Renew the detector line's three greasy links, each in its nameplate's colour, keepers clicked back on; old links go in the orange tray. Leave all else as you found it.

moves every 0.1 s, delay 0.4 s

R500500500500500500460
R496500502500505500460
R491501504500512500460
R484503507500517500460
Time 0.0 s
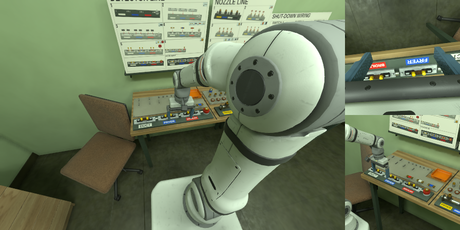C546 R516620356500600499401500484110e536518276

R478504511500519500460
R472504513500519500467
R469505514500518501500
R469505515500518501500
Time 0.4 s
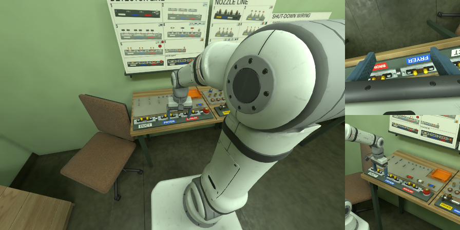C546 R512621357500600499400500499088e535518279

R469506515500519500500
R468506515500519500500
R468506514501518501500
R469506514501518501500
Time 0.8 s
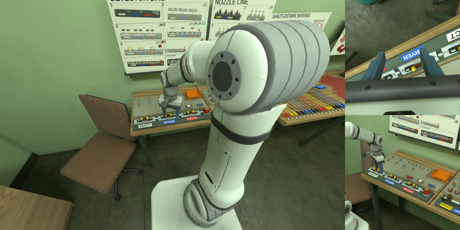C546 R500623363500600499404500526055e530520288

R469507515500518501500
R469508515500519500500
R469508515500519500500
R469507514500518501500
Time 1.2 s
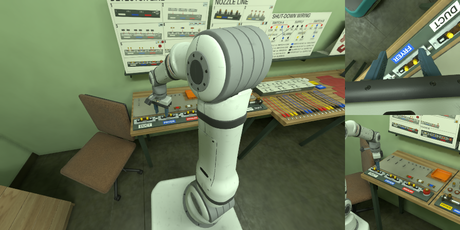C546 R486626369500600500414500552055e524522296

R469508514500518501500
R470509514501519500500
R470509514501519500500
R471509514500518501500
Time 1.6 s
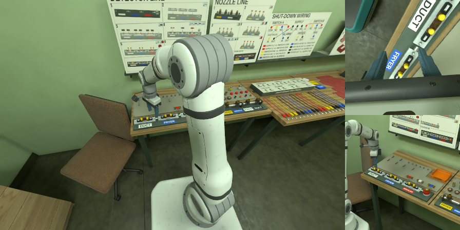C546 R473629375500600499432501573055e516527305

R472510513500518501500
R477509511500518500500
R483506508500518500500
R490503505501514501500
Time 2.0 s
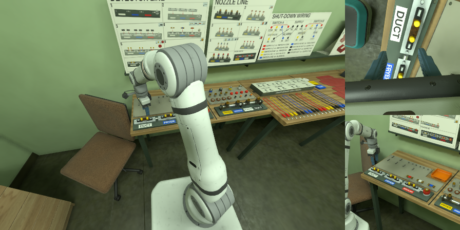C546 R460633381500600500455501589055e507533313

hold
hold
R500500500500500500500
hold
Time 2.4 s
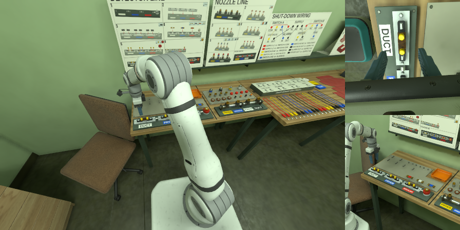C546 R452636385500600500478500598055e502537317

R500500499500500500467
R506501500
R513503500
R518512501
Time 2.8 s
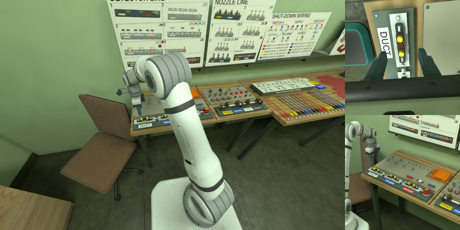C546 R452636385500600500479500598055e502538317

R518523501
R513529501
R506527500
R502518499
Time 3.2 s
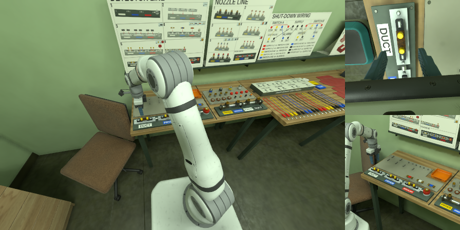C546 R456638385500600500479500598055e504537317

hold
hold
hold
R500501500
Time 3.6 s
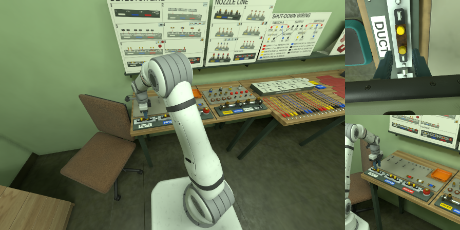C546 R460649385500600500479500598025e504539320

R500506500
R500511500
R500511500
R500509500
R500505500
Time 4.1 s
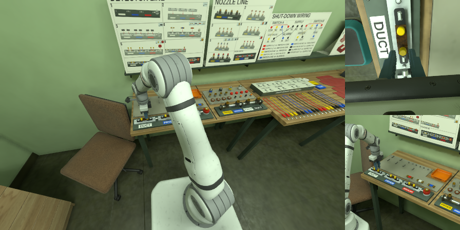C546 R460650385500600500479500598022e503539321

R500504500
hold
R500501500500500500478
hold
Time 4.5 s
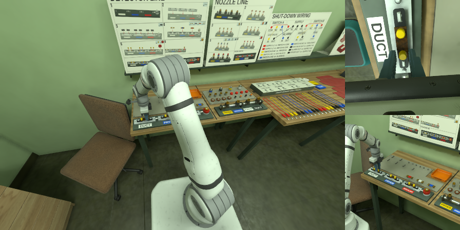C546 R460654385500600500479500598022e502541322

hold
hold
hold
hold
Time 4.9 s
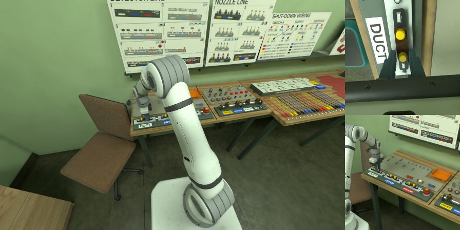C546 R460655385500600500479500598015e502541322

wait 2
R500499499501500493500
R500499499502500485500
R499500500503500482500
R500500500504500484500
R500499500503500490500
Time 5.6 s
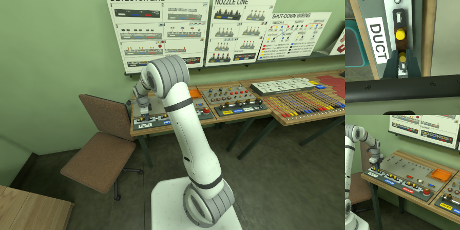C546 R460655385501600500479500598013e501542322

R500499500501500497500
R500498500498500506500
R500496500497500513500
R501494500497500517500
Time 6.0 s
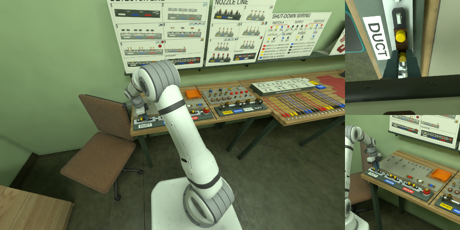C546 R460654385524597505479500598013e494545322

R501494500497500517500
R500496500498500511500
hold
R499500500
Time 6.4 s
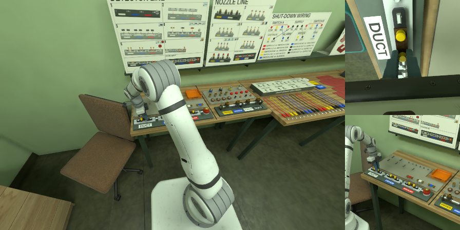C546 R460653385513599502479500598013e499542322

hold
hold
R500496502
R499494507
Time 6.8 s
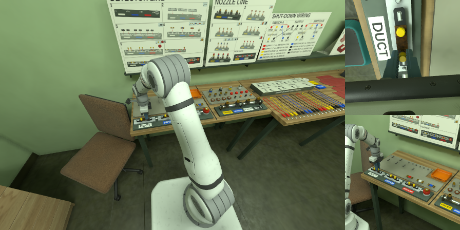C546 R460652385500600500479500598013e503540321

R497495517
R494500527
R492507538
R491513543
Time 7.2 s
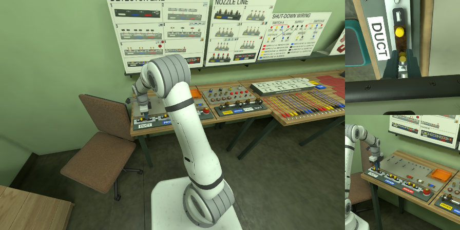C546 R460651387500600500479500598013e503540322

R493519534
R496520520
R499517508
R500512503
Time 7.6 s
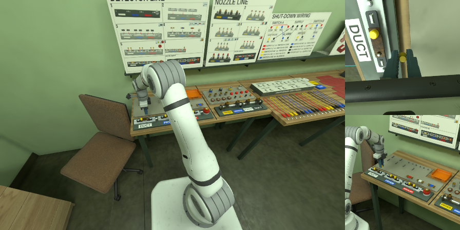C546 R456653401500600499479501598013e499550331

R500508500
R500505499500500500510
R500503499500500500509
hold
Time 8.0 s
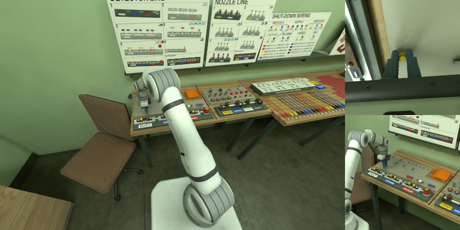C546 R456660407500600500479500598013e497556337

R500500500
hold
hold
R500496500
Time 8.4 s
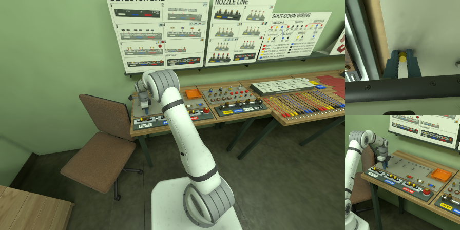C546 R455662407500600500479500598022e497557337

R500491499
R500484498
R499480495
R497477484
R495477471
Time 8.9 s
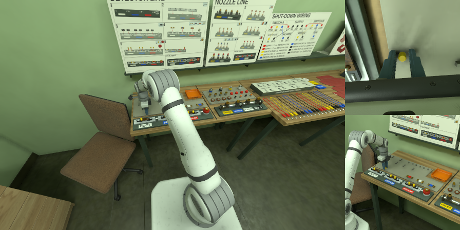C546 R456660406500600500479500598022e497556336

R493481461
R492489457
R494498463
R496502473
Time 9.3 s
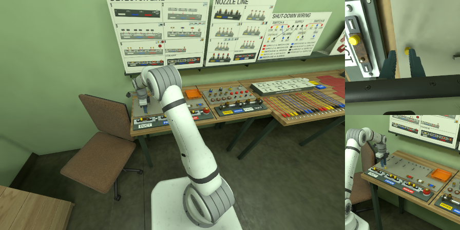C546 R454651400500600500479500598022e499549330

R498502486
hold
hold
R500500500
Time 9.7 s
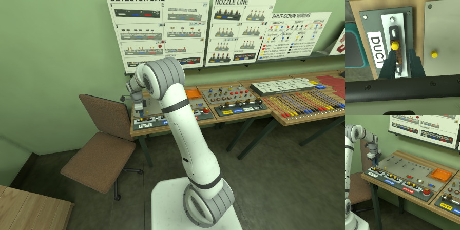C546 R452649385500600500479500598022e499541321

R500501500
R499506500
R499511500
R500512500
R500509500
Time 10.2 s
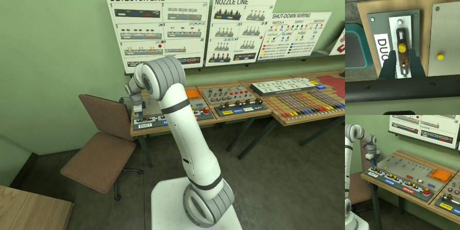C546 R452649383500600500479500598022e499541320

R500505500
R500504500
hold
hold
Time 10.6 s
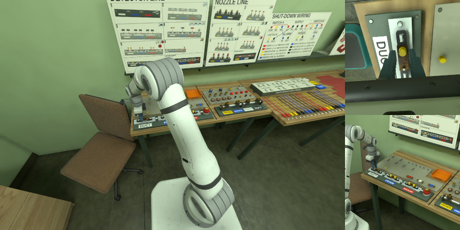C546 R452653383500600500479500598022e498543322

R500500500500500500478
hold
hold
hold
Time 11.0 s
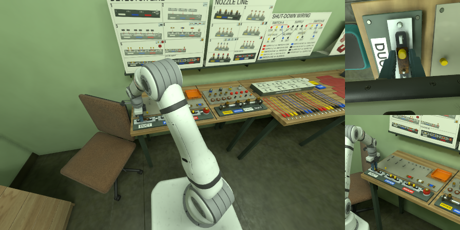C546 R451655384500600500479500598022e498543322

hold
hold
hold
hold
